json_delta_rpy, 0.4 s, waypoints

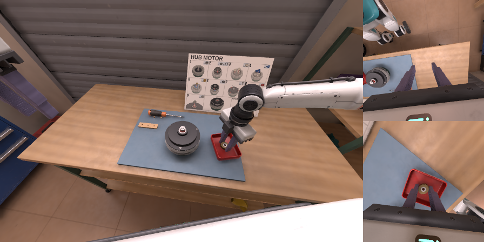R 390 -242 35, -1 0 -100, -97 -23 0, 34. L 421 320 291, 0 0 -100, 27 96 0, 56. Base. Head -8 49. Camera 148 -11 510, 65 -9 -75, -14 -99 0

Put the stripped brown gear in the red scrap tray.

{"right": {"position": {"x": 0.0, "y": 0.0, "z": -6.0}, "rotation": {"roll": 0.1, "pitch": -0.2, "yaw": 0.0}, "grip": 0.37}, "left": {"position": {"x": -0.3, "y": 0.2, "z": 0.1}}, "base": {"forward": -0.1, "left": 0.0, "turn_left": 0.0}}
